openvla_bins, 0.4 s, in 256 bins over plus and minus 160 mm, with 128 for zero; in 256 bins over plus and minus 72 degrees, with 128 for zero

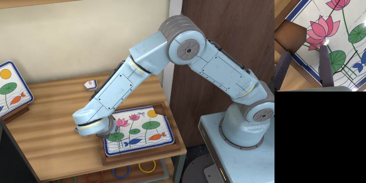R -81 126 915, 26 25 93, 93 20 -31, 53. Base. Camera 1648, -1 -69 -73

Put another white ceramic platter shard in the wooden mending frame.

128 128 128 128 128 128 239 128 128 128
